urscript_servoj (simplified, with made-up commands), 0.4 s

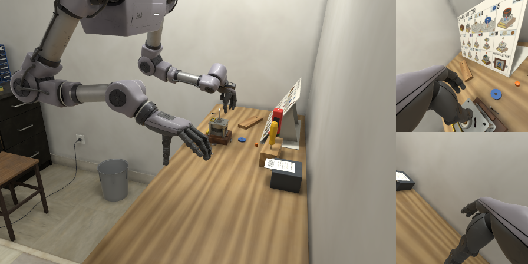R joints -40 8 138 0 -40 0, 322 -291 287, 35 -8 -93, 93 13 34, 96, tips 15 -12 123, 26 105 124, 5 106 125, -16 106 122, -40 102 103. L joints -25 15 110 -25 -79 86, 283 441 170, 1 2 -100, -27 -96 -2, 46, tips 15 -16 125, 23 -78 125, 5 -78 126, -11 -40 66, -27 -38 59. Torso joints 698. Base. Camera 544 -918 658, -27 87 -41, 95 31 3
right: servoj([-0.6988, 0.1471, 2.4013, -0.0006, -0.7054, -0.0041])
right: rq_move(0)
right: set_thumb([0.015, -0.012, 0.123])
right: set_index([0.026, 0.105, 0.124])
right: set_middle([0.005, 0.106, 0.125])
right: set_ring([-0.016, 0.106, 0.122])
right: set_little([-0.040, 0.102, 0.103])
left: servoj([-0.4380, 0.2620, 1.9158, -0.4277, -1.3702, 1.4939])
left: rq_move(132)
left: set_thumb([0.015, -0.016, 0.125])
left: set_index([0.023, -0.078, 0.125])
left: set_middle([0.005, -0.078, 0.126])
left: set_ring([-0.011, -0.040, 0.066])
left: set_little([-0.027, -0.038, 0.059])
set_torso([0.698])
set_base([0.000, 0.000, 0.0000])

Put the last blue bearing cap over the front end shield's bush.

right: servoj([-0.7004, 0.1482, 2.4018, -0.0010, -0.7050, -0.0026])
left: servoj([-0.2212, 0.2251, 1.6237, -0.4401, -1.2741, 1.4717])
left: rq_move(128)
left: set_thumb([0.015, -0.015, 0.125])
